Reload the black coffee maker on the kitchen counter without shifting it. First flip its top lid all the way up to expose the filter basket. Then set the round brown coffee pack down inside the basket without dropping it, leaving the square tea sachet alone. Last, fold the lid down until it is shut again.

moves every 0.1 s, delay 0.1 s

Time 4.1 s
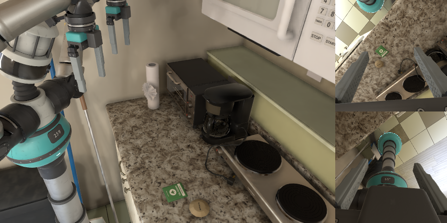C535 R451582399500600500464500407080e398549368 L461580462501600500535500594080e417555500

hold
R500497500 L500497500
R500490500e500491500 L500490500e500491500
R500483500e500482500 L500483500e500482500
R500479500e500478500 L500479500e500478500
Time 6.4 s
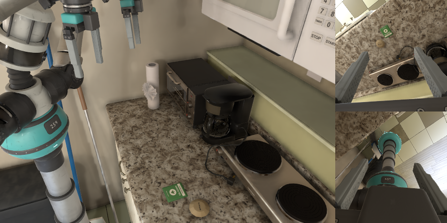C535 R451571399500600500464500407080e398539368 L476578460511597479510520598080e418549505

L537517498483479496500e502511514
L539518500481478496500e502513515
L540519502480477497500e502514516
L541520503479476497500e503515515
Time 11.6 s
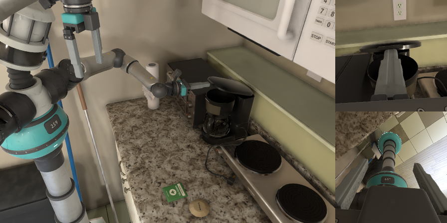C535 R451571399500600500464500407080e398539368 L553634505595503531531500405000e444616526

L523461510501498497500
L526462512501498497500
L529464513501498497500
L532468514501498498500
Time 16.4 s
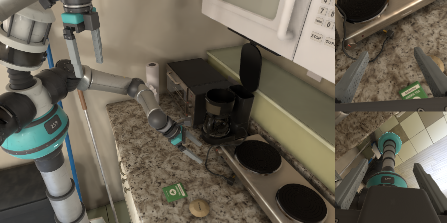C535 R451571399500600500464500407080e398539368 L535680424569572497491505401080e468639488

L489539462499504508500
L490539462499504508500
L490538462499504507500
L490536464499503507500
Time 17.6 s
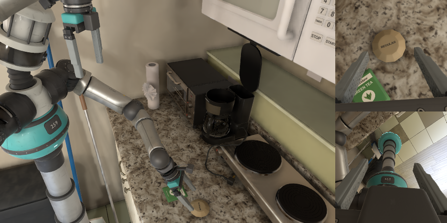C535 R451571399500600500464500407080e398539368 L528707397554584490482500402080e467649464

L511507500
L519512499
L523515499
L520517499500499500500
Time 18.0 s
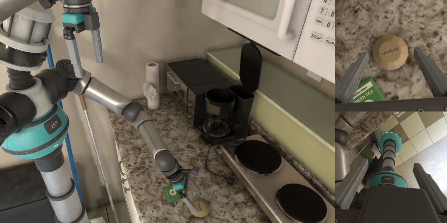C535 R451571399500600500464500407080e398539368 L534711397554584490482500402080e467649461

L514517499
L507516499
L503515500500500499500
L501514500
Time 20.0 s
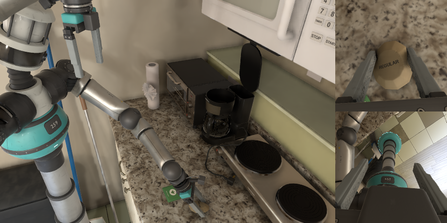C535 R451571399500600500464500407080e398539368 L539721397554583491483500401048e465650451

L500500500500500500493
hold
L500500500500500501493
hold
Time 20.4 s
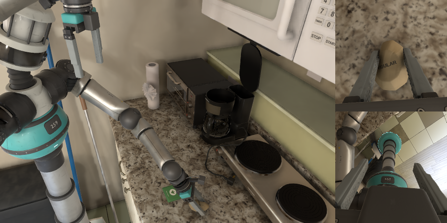C535 R451571399500600500464500407080e398539368 L539721397554583491483500401038e465650451

L500500500500500500493
hold
L500501500500500500493
hold
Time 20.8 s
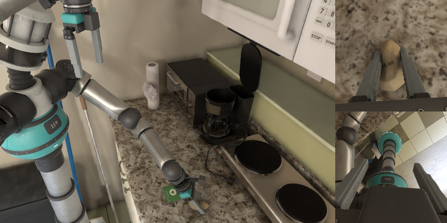C535 R451571399500600500464500407080e398539368 L539721397554584491483500401025e465649450

L500500499499500500493
hold
L500500501500500500494
hold
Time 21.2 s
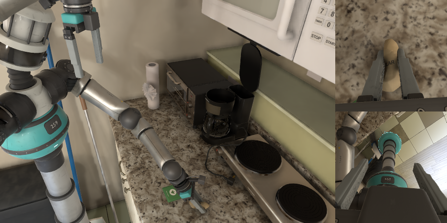C535 R451571399500600500464500407080e398539368 L539721397554584490483500401017e465650451

hold
hold
L500495500
L500487500
L501474500
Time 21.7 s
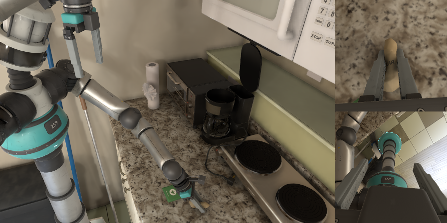C535 R451571399500600500464500407080e398539368 L539720397554584491483500401017e466649452

L501465502
L501459509500498500500
L500459518500496500500
L500461528500495500500
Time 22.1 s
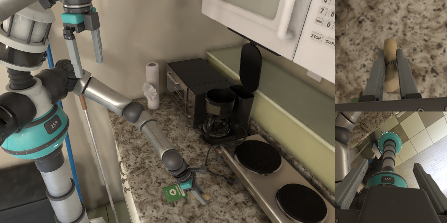C535 R451571399500600500464500407080e398539368 L539707398554583491484500401017e469646458

L500464536500494500500
L501466540501493499500
L501467541501492499500
L500467541500492500500
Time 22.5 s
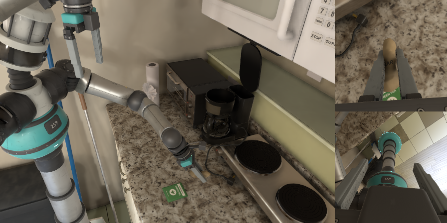C535 R451571399500600500464500407080e398539368 L539689415556583497494500400017e471640476

L500467541500492500500
L501467541500493499500
L500467541501493499500
L500467541501492500500
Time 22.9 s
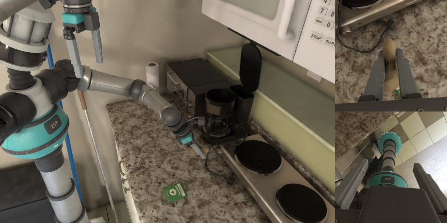C535 R451571399500600500464500407080e398539368 L539676430557582502504500400017e470635486

L501467541500492500500
L501467541500493499500
L501467541500493499500
L503470542500493500500
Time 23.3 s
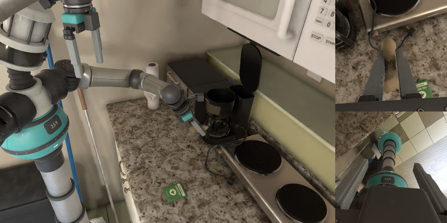C535 R451571399500600500464500407080e398539368 L540662448557582509515500401017e468628497

L507473543501493500500
L512477545501494499500
L517481546500496499500
L522487546500497500500
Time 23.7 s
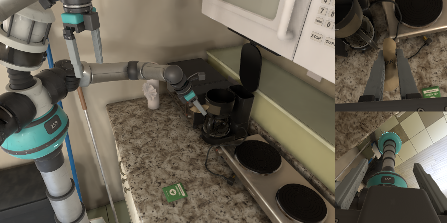C535 R451571399500600500464500407080e398539368 L543649470557581515525500403017e464621507

L525492544500498500500
L528497542
L530499542
L532501542
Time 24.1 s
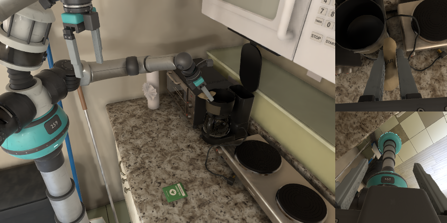C535 R451571399500600500464500407080e398539368 L553646486556581516528500404017e463618508

L532501540
L530501537
L527501533
L519500524
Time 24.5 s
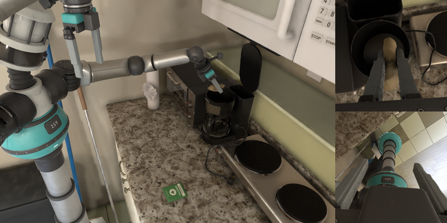C535 R451571399500600500464500407080e398539368 L566646504556582516528499404017e468616502

L511500514
L505500506
hold
L501500500
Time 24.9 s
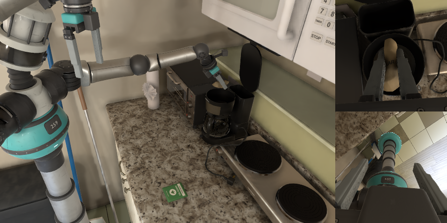C535 R451571399500600500464500407080e398539368 L572646512556581516528500404017e472612496

hold
hold
L500505499
L500512499
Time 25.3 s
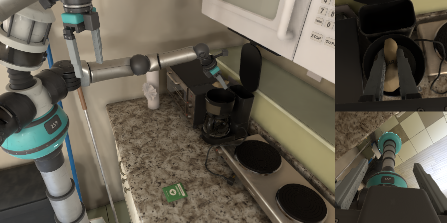C535 R451571399500600500464500407080e398539368 L572647512556581516528500404017e472612495

L500521500
L500529500
L501533500
L501534500
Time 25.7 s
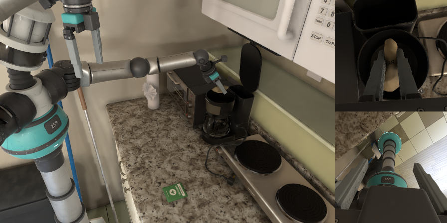C535 R451571399500600500464500407080e398539368 L572655511556581516528500404017e471616496

L500531500
L500527500
L500520500
L500514500
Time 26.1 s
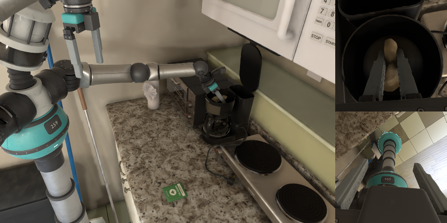C535 R451571399500600500464500407080e398539368 L572669511556581516528500404017e471622494

L499511500
L500509499
L500505500
L500502500500500500540
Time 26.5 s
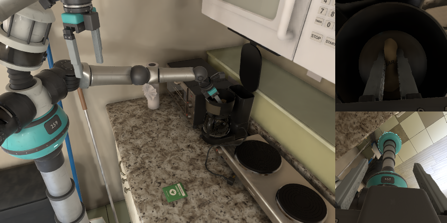C535 R451571399500600500464500407080e398539368 L572674511556581516528500404017e471623493

L500500501500500500540
L500500500500500500540
L500500500500500500540
L500500500500500500540
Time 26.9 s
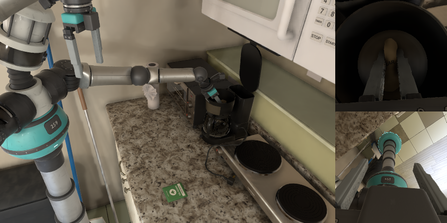C535 R451571399500600500464500407080e398539368 L572674511557581516528500404019e471623493

L500500501500500500532
hold
hold
hold
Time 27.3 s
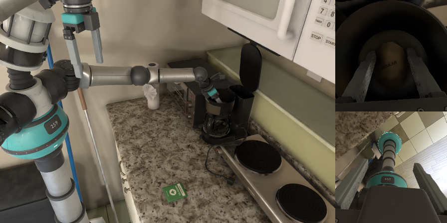C535 R451571399500600500464500407080e398539368 L572674512556581516528500404059e471623493

hold
hold
hold
L499493499
L498485499
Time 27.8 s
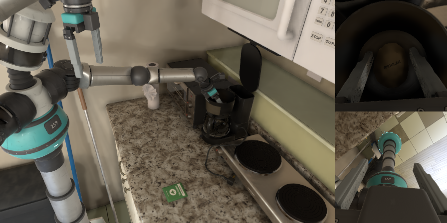C535 R451571399500600500464500407080e398539368 L572673511557581516527500404064e471623494

L496474500
L495466499500500500460
L496460500501499498460
L499458502502499495460
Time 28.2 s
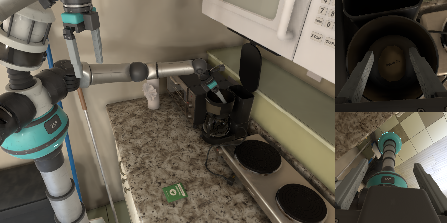C535 R451571399500600500464500407080e398539368 L571662511557581517528500404058e470621498

L504458507503499489460
L509459511505499484460e488494520
L512461513506499482465
L513462512506498482500
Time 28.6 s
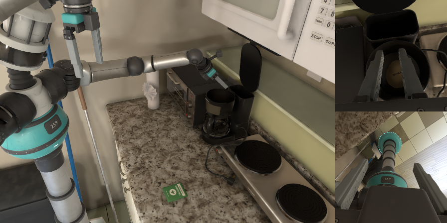C535 R451571399500600500464500407080e398539368 L573641515572565523530501405017e464617507

L512463512506498482500
L512463512506499482500
L511462514507498481500
L511462513507498481500
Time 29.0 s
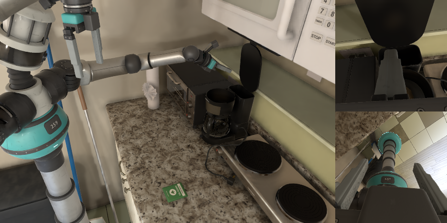C535 R451571399500600500464500407080e398539368 L578627520585545529532501405000e462617510

L511461513506498481500
L511461512506498482500
L510462512506498482500
L509463512506499482500
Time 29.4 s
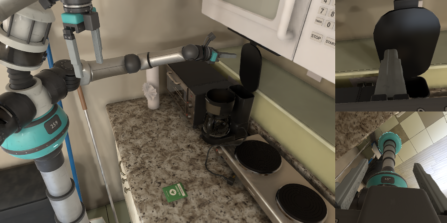C535 R451571399500600500464500407080e398539368 L583608526592513536536500407000e462617510

L507471509505499486500
L505480506504499490500
L502489503
L500496501501500498500
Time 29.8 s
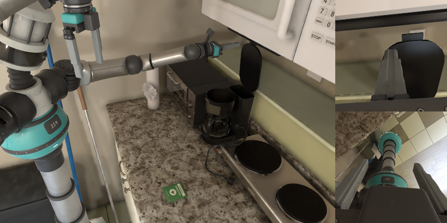C535 R451571399500600500464500407080e398539368 L585599529593497537537500407000e464617508

hold
L500501500
L501500500
L504498502
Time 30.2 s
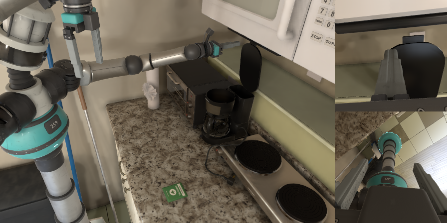C535 R451571399500600500464500407080e398539368 L585599529593496537537500407000e464618508

L508495503
L512494505
L515494506
L517495507
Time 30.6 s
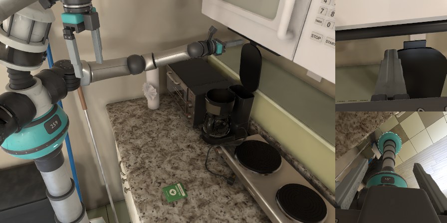C535 R451571399500600500464500407080e398539368 L590596531593497537537500407000e468614501

L515498506
L509502503
L504505502
L501506502
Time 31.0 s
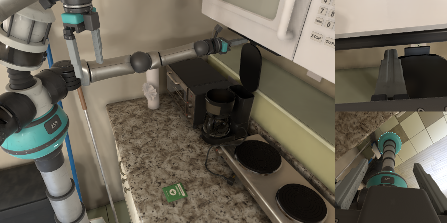C535 R451571399500600500464500407080e398539368 L594596532593496537537500407000e473607492

L500505501
L500504502
hold
hold
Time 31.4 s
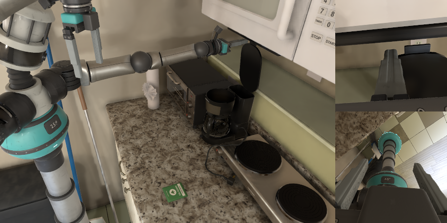C535 R451571399500600500464500407080e398539368 L594597532593496536536500407000e474606490

hold
L499504501
L495504500
L490505498
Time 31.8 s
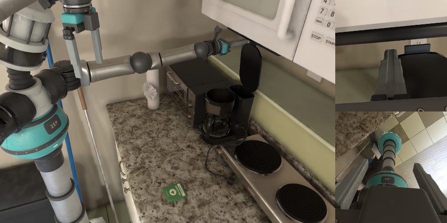C535 R451571399500600500464500407080e398539368 L594597532593496537537500407000e474607491

L486506497
L484507495
L483508495
L483509495
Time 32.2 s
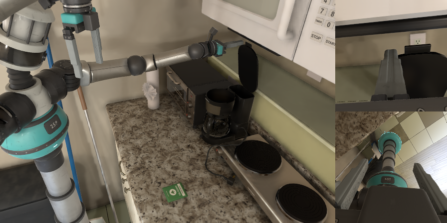C535 R451571399500600500464500407080e398539368 L588598530593496537537500407000e467616503

L485509495
L490508497
L494506498
L495501499
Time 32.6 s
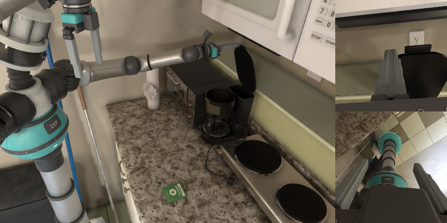C535 R450571399500600500464500407080e398539368 L582600528593496537537500407000e462619510

L495497499
L496496499
hold
hold
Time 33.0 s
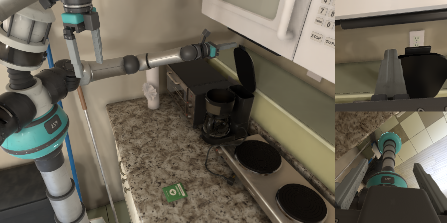C535 R451571399500600500464500407080e398539368 L581599528593496537537500407000e460619512

hold
L506499503499500501500
L512499506
L520499509499500502500
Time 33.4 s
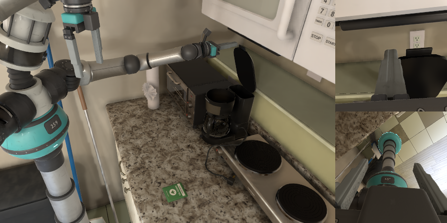C535 R451571399500600500464500407080e398539368 L582599529593497537537500407000e461618511

L525500512499500503500
L521502510499500503500
L511505505
L495507499
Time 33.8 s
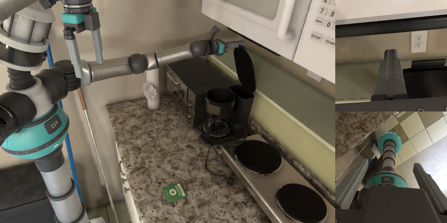C535 R451571399500600500464500407080e398539368 L591600533593501537537500407000e469613500

L483509495
L475512492
L469516488500499501500
L464519485
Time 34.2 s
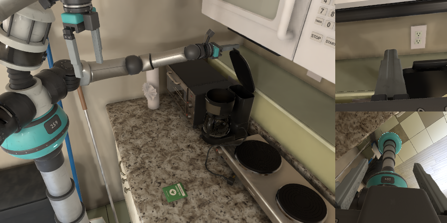C535 R451571399500600500464500407080e398539368 L583604530593501537537500407000e463618508

L463522484
L463525485
L466529486
L469533487
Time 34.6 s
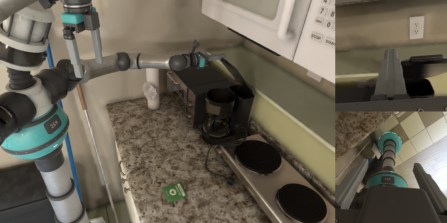C535 R451571399500600500464500407080e398539368 L566615523593502538538500407000e447618523

L472536488
L475538489
L478541491
L482541493
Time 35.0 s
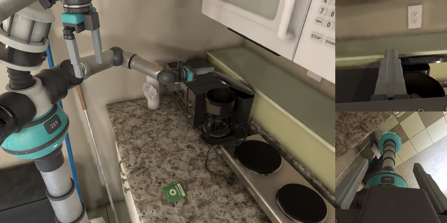C535 R451571399500600500464500407080e398539368 L556629519593502538538500407000e442615527

L487538495
L490534496
L494528497
L496521498
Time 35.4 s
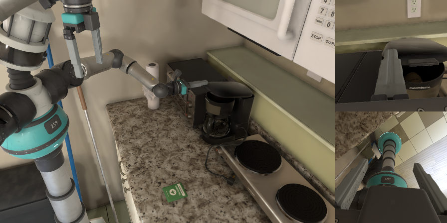C535 R451571399500600500464500407080e398539368 L550646517593502537537500407000e441619527

L498517499
L499514499
L499512499
L499511500
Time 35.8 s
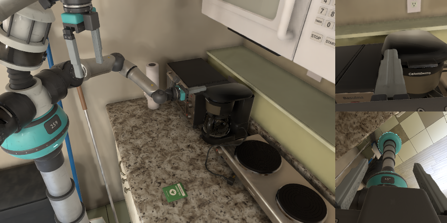C535 R451571399500600500464500407080e398539368 L550651516593502537537500407000e441622526

L500509500
L500507500
hold
hold
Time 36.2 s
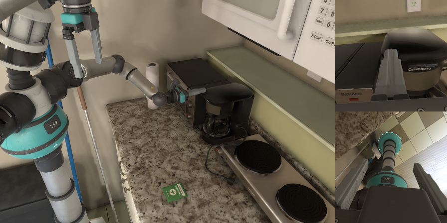C535 R450571399500600500464500407080e398539368 L549653516593501538538500407000e442624525

hold
hold
L499501499
L496496498499501501540
L487489494499501501540
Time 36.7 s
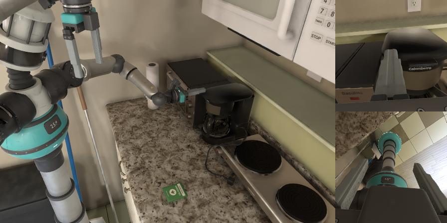C535 R451571399500600500464500407080e398539368 L549653516593501537537500407000e441623526

L476483491500500500540
L466485488500500500540
L460491485500500500540
L462494486500499500540
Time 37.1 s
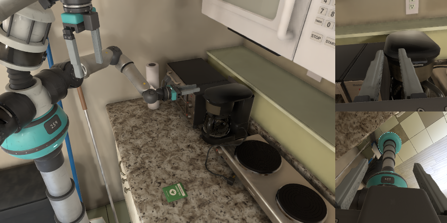C535 R451571399500600500464500407080e398539368 L535648511593502537537500407034e438612529

L467495488500499500540
L476496491500500500537
L485498494
L494499498
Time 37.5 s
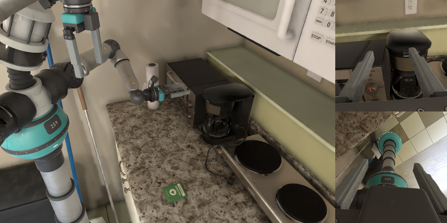C535 R451571399500600500464500407080e398539368 L525646507593502537537500407066e436608530

hold
hold
L500500500
hold
